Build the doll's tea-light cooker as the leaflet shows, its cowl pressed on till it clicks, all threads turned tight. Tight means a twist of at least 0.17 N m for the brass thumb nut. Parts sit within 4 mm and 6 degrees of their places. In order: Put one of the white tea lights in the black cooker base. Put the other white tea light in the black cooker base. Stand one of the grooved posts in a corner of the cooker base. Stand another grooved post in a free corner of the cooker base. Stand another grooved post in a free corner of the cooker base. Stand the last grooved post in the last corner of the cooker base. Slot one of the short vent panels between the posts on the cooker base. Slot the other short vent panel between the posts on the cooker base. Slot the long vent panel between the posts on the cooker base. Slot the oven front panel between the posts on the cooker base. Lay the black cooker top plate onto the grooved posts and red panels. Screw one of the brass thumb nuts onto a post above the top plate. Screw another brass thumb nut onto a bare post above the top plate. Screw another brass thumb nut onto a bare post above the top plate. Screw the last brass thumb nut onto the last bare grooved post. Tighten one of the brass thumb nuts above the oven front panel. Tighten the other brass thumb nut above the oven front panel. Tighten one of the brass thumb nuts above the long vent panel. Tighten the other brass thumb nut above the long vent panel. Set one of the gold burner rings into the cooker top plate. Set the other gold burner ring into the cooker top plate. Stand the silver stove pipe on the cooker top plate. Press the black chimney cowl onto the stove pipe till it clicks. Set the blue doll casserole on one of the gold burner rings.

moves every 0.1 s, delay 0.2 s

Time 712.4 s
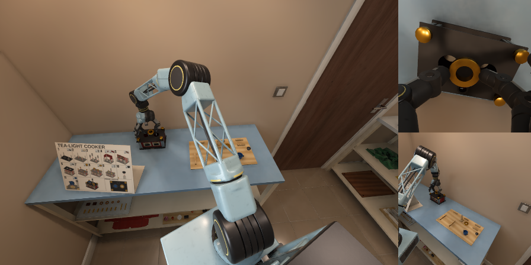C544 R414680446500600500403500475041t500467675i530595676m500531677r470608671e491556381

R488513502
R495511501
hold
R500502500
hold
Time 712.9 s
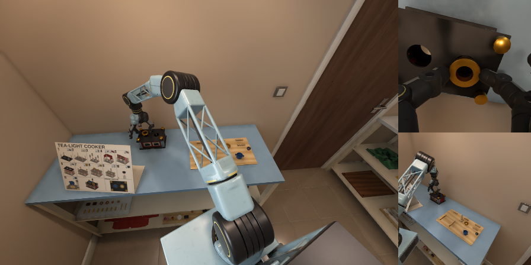C544 R401686449500600500403500474041t500467675i530595676m500531677r470608671e483565383

hold
R500500500
R501502500499500499500
R501504500498500499500
R500505501
R500505501
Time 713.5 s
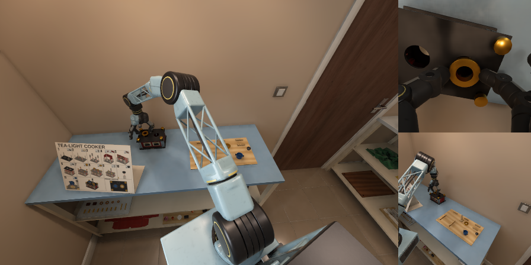C544 R401687449500600500403500474041t500467675i530595676m500531677r470608671e482566384

R500504500
R500503499
R500502500
R500499500
hold
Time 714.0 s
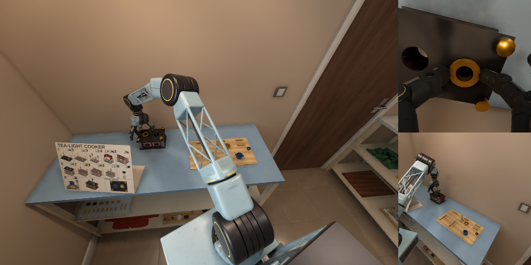C544 R401689449500600499403500474041t500467675i530595676m500531677r470608671e482568384

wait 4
Rt500510498m500485496
R501500500500500499500t500505499m500493499
Rt500499500m500500501
R500499500m500501500
R500496500
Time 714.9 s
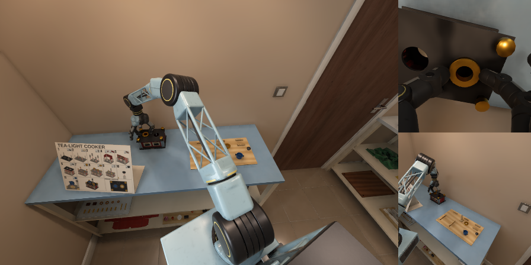C544 R402689449501600499403500474041t500467676i530595676m500531678r470608671e481568384

R500492500t500499500m500502500
R500487499t500496500i500510495m500504500r500506496
R501483499t500494500i500519490m500506500r500507495
R501483500i500520488
R500486500i500514490r500506496
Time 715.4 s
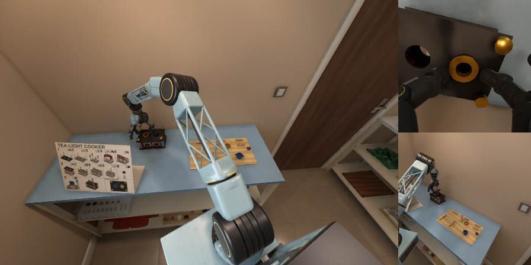C544 R401686449501600499403501474045t500465676i530597675m500533678r470609670e482566384

R499493500t500498500i500510492m500502500r500505496
Ri500511490r500506495
R500500500i500510492r500509493
Ri500505496
R502498500i500504496
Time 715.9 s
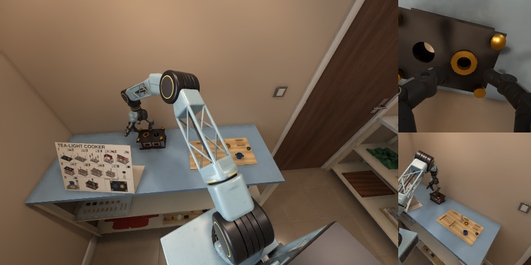C544 R401680449501600499403501474055t500460675i530619662m500538678r470617663e482564382

R506494500r500502498
R513490499500499500500i500502498
R526491498500497500500i500503497
R539496497500496500500
R552500497500495501500i500505496
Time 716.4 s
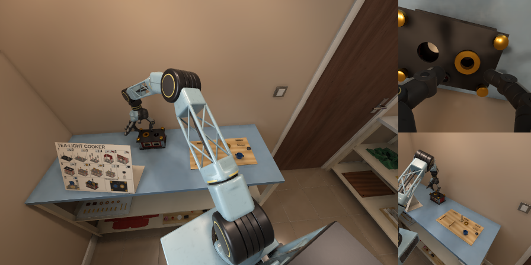C544 R404678449501600499403501474055t500460675i530621660m500539678r470623659e484561382

R560500496500493501500r500503497
R566499495499492500500i500503497
R568499495499491499500
R569500495500491500500
R569500495500491500500e547481493
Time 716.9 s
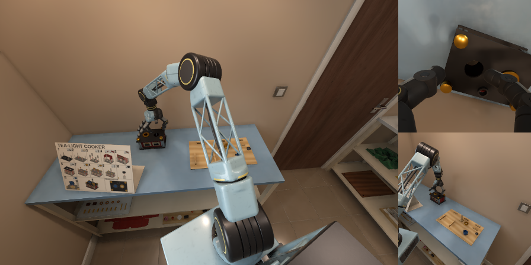C544 R430677447500600499407500463056t500460675i530625657m500539678r470623659e503548380

R569500495499490500500
R569500496499489499500
R569500495499490500500
R568499494500490500500
R569500495500490500500
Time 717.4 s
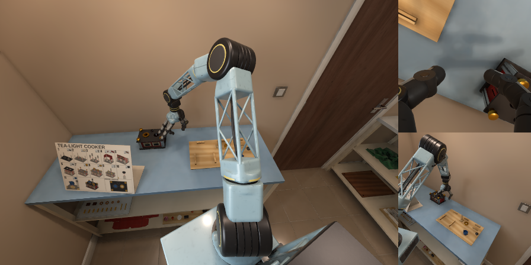C544 R466678445500600500415500447056t500460675i530625657m500539678r470622659e527538375

R568500496499489499500
R569500496499490499500
R568500495500490500500
R568500494500491500500
R567500495500491500500
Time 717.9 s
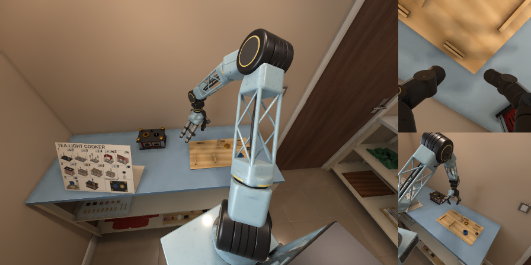C544 R498677442501600500426500433056t500460675i530625657m500539678r470622659e548532368

R564500496499492500500e539500485
R559500496500493500500
R552502496500494500500
R544504496500495499500
R534508498500497499500
